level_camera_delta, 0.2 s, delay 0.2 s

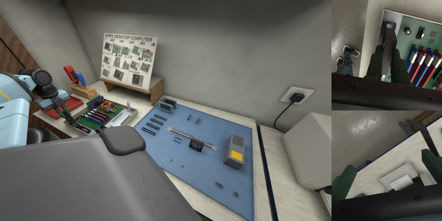R 401 106 -230, 0 100 0, -66 0 75, 110. L -532 406 427, 0 100 -1, 43 1 90, 14. Base. Head 49 41. Camera 506, 0 66 75, 100 0 0

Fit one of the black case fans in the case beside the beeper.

R500500500 L501511501500500500486 B500500500 E499500
